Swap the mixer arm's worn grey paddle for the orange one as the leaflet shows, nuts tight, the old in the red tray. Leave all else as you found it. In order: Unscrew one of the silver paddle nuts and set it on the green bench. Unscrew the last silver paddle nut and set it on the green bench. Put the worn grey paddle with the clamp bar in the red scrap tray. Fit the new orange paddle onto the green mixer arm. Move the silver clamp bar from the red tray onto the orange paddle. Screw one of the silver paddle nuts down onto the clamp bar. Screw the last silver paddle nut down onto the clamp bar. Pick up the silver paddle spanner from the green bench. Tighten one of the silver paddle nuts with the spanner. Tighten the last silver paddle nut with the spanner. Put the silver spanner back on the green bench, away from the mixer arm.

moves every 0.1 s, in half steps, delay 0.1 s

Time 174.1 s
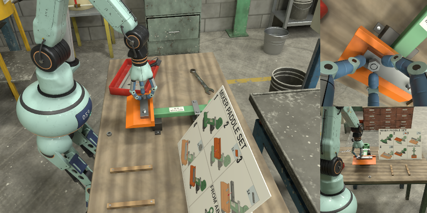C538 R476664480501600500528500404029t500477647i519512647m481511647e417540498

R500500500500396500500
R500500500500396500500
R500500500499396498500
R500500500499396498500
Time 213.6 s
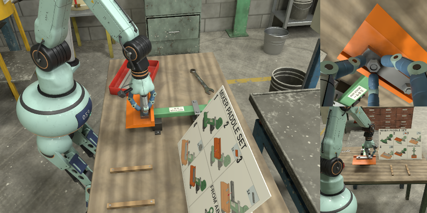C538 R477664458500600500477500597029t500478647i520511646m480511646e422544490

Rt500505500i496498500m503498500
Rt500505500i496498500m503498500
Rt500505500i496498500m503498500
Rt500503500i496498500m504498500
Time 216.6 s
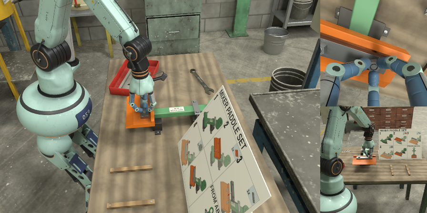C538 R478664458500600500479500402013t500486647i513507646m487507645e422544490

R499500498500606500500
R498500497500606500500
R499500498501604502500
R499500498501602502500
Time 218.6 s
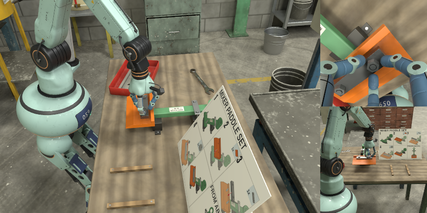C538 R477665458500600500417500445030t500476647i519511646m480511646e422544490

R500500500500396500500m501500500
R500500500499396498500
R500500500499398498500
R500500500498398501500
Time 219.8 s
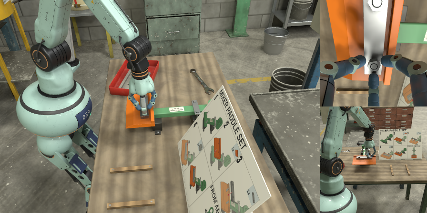C538 R477664458500600500595500468029t500477647i519511646m481511647e422544490

R500500500500394500500
R500500500500398500500
R500500500497396500500
R500500500497398500500
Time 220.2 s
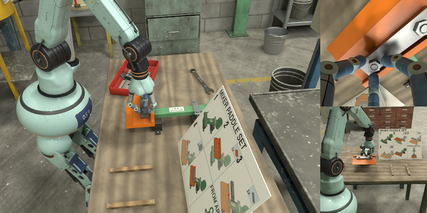C538 R477664458500600501589500545029t500477647i519511646m481511647e422544490

R500500500500396500500
R500500500500396500500
R500500500499398498500
R500500500499396498500
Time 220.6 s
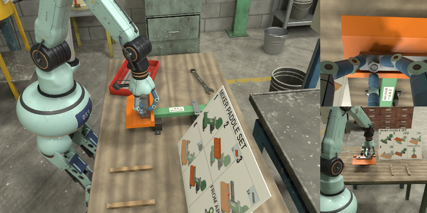C538 R477664458500600500532500595029t500477647i519511646m481511647e422544490

R500500500498404501500
R500500500498438501500
R501500502500478500500
R500500500
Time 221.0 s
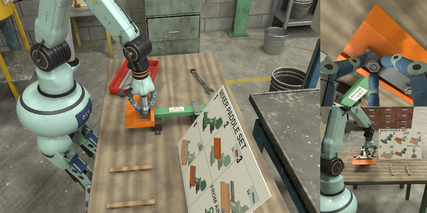C538 R477664458500600500477500597029t500477647i519511646m481511647e422544490

hold
Rt500505500i497498501m504497500
hold
Rt500505500i496498500m504497500
Rt500505500i495497500m505498500
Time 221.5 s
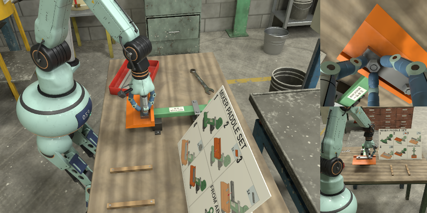C538 R477664458500600500477500597023t500481647i518510647m483510647e422544490

Rt500505500i495497500m505498500
Rt500505500i495497500m501500500
Rt500504498i494497497m506496497
Rt500512493i484491490m517490490
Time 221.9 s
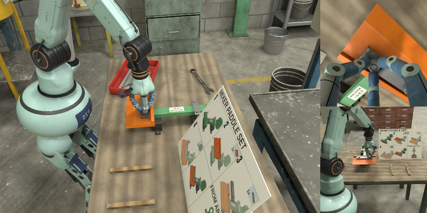C538 R477664458500600500477500597016t500485648i514508648m485509648e422544490

R500502500500502500500t500517490i479488485m523487485
R500500500500514500500
R500500500500534500500i480489487m521488486
R500500500500564500500
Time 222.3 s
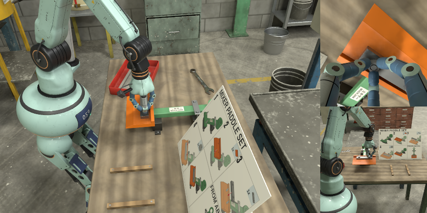C538 R477665458500600500489500599013t500486646i513507646m487508646e422544490

R500500500500592500500
R500498500500604500500t500517491i479488486m522487486
R500500500501606502500t500519489i476487483m524485483
R500500500503608500500t500521487i473486480m527483480
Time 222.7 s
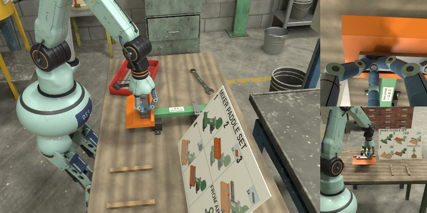C538 R477665458500600500550500587013t500486646i513507646m487508646e422544490

R502500499502606499500t500522486i472485479m528483479
R502500499500606500500t500522487
R502500499500604500500m527483479
R502500499500606500500
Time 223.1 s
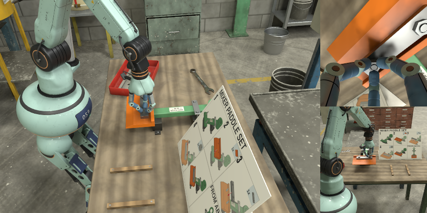C538 R477665458500600500597500525012t500487646i513506646m488508646e422544490

R502500499501606502500
R500500497503606500500
R499506498503606500500t500516490i476488482m523486482
R499508498500606500500
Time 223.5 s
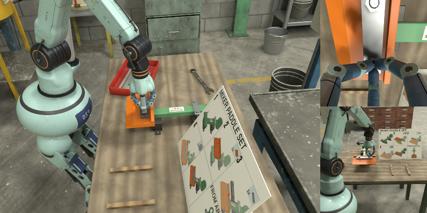C538 R478664458500600501586500448004t500491644i510505645m490506644e422544490

R497508500500606500500
R499508498501606502500
R499508498501606502500
R500508500501608502500
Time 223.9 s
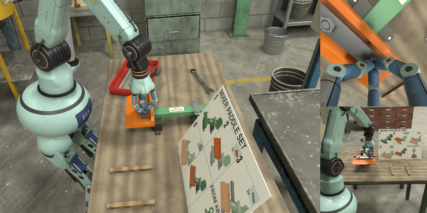C538 R478664458500600500523500403005t500491644i510504645m490505644e422543490

R500508500500606500500
R500508500500606500500
R500508500500604500500
R500508500501608502500
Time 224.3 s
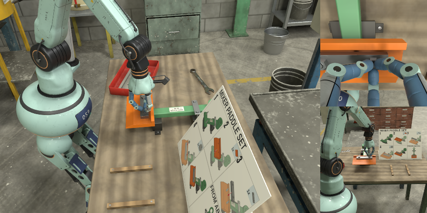C538 R477664458500600500447500415005t500491644i510505645m490505644e422543490

R500508500501602502500
R500508500500576500500
R500508500500552500500
R502508499500540500500
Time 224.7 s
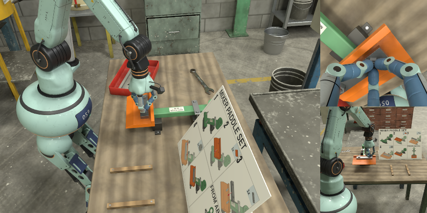C538 R477664458500600499406500465005t500491644i510505645m490505645e422543490

R502508499500538500500
R502508499500536500500
R500508497501538502500
R500508497501538502500
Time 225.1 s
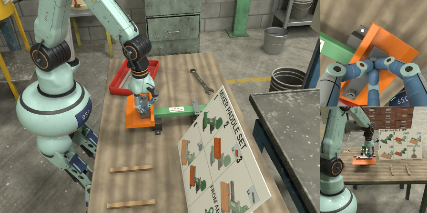C538 R477664458500600499400500493005t500491644i510505645m490506645e422543490

R500508497500538500500
R499508498500538500500
R500508497500534500500
R500508497500522500500
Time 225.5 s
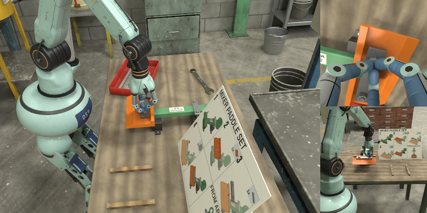C538 R477664458500600499402500522005t500491644i510505645m490506645e422543490

hold
R500508497500502500500
R502500499500500500500
hold
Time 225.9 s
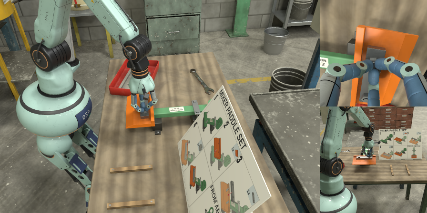C538 R477664458500600499404500528005t500491644i510505645m490506645e422543490

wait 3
Rt500514491i478489484m521488484
Rt500500498i493497494m507496494
Rt500484502i510507501m490506501
Rt500479503i517511502m483510502
Rt500479503i519512503m481510503
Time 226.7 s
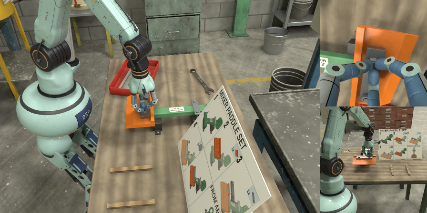C538 R477664458500600499404500528008t500488644i511505644m489506644e422543490

Rt500491501i511506501m489506501
Ri503502500m496502500
hold
R498490501500498500500
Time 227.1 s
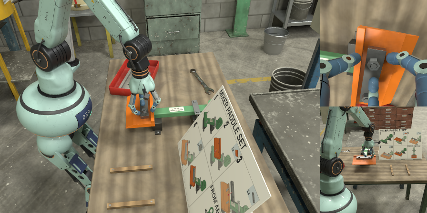C538 R478664458500600499404500528047t500469647i527516646m473516646e422543490

R498472501500496500500
R496460508500484500500
R494462519500464500500
R492464529500446500500
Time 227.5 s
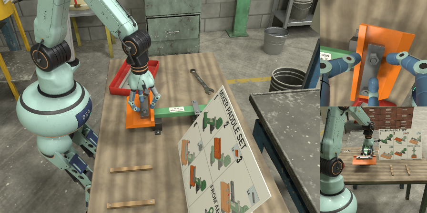C538 R477659459500600499403500522046t500469647i527516646m473516646e418542492

R489462536501430502500
R488460537501426502500
R488460534500430500500
R490468530500442500500
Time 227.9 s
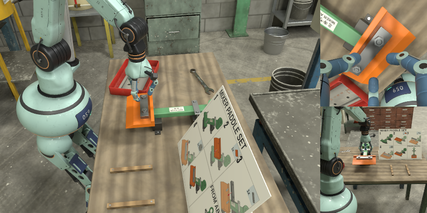C538 R475651466500600500403500475046t500469647i527516646m473516646e411538497

R494478522501458502500
R497486512503474500500
hold
R498500501
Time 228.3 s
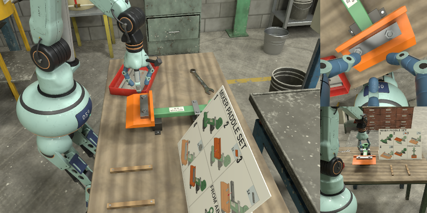C538 R474645470500600500417500444046t500469647i527516646m473516646e406537500

hold
hold
R500500500t500498501i502501501m498501501
Rt500486504i513507504m488507504
Rt500468504i528516504m472516504
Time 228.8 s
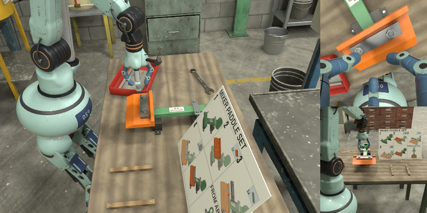C538 R473645471500600500417500444049t500467647i528516647m472516647e406537500

Rt500459500i536521500m463522500
Rt500467496i531518496m469518496
Rt500480496
Rt500490497
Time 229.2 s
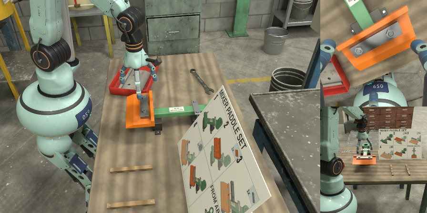C538 R473645471500600500417500444136t500424648i566538648m434538648e406537500

Ri503502499m497502499
hold
R502500503499496498500t500508501i494497500m506496500
R511498514499486496500t500514500i490494500m510494500
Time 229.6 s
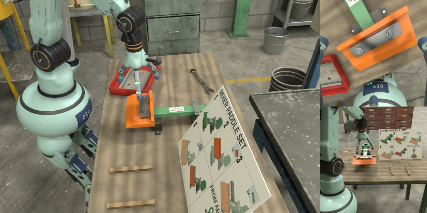C538 R474645471501600500418501443142t500419647i569540647m431540647e406537500

R522498526500472493500i490494500m510494500
R536498541498456487500t500508499i491495499m509495499
R545496554495444484500t500506500i491495500m509495500
R552494563493434480500t500505500i491494500m510494500
